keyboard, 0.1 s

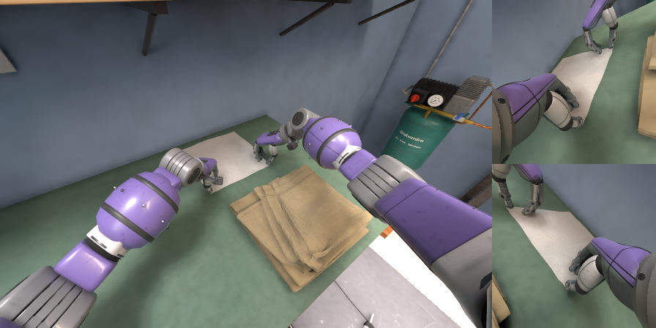R 66 480 555, -7 100 4, -85 -8 51, 19, tips 15 28 124, 21 62 125, 4 62 125, -13 61 122. L -112 479 431, 1 100 8, -13 8 -99, 20, tips 15 -27 124, 21 -62 125, 4 -62 125, -13 -61 122. Base. Head -18 42. Camera 496, 0 67 74, 100 0 0

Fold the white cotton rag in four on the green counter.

R> a1 w1 x2 index 0 -2 0 middle 0 -2 0 ring 0 -1 0 L> w1 x2 index 0 1 0 middle 0 1 0 ring 0 2 0
